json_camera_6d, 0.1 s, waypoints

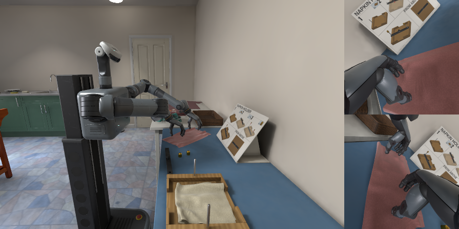R 35 148 1256, 1 97 25, 98 -6 19, 55, tips 18 10 123, 27 82 125, 6 82 125, -16 81 121. L 186 113 1395, 2 97 25, -95 -6 31, 56, tips 17 -9 124, 27 -82 125, 6 -82 125, -16 -81 121. Base. Camera 502, 0 -97 -25
{"right": {"position": [0.035, 0.148, 1.256], "rotation": [-0.197, -0.241, 0.950, 0.980, -0.058, 0.188], "gripper": 0.055, "thumb": [0.018, 0.010, 0.123], "index": [0.027, 0.082, 0.125], "middle": [0.006, 0.082, 0.125], "ring": [-0.016, 0.081, 0.121]}, "left": {"position": [0.186, 0.113, 1.395], "rotation": [-0.312, 0.238, -0.920, -0.950, -0.060, 0.307], "gripper": 0.056, "thumb": [0.017, -0.009, 0.124], "index": [0.027, -0.082, 0.125], "middle": [0.006, -0.082, 0.125], "ring": [-0.016, -0.081, 0.121]}, "base": [0.000, 0.000, 0.000]}

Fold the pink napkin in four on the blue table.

{"right": {"position": [0.041, 0.139, 1.254], "rotation": [-0.350, -0.241, 0.905, 0.937, -0.091, 0.338], "gripper": 0.064, "thumb": [0.017, 0.006, 0.123], "index": [0.027, 0.086, 0.124], "middle": [0.006, 0.087, 0.125], "ring": [-0.016, 0.087, 0.121]}, "left": {"position": [0.180, 0.105, 1.390], "rotation": [-0.182, 0.238, -0.954, -0.983, -0.026, 0.181], "gripper": 0.065, "thumb": [0.016, -0.005, 0.123], "index": [0.027, -0.086, 0.125], "middle": [0.006, -0.087, 0.125], "ring": [-0.016, -0.087, 0.121]}, "base": [0.000, 0.000, -0.001]}
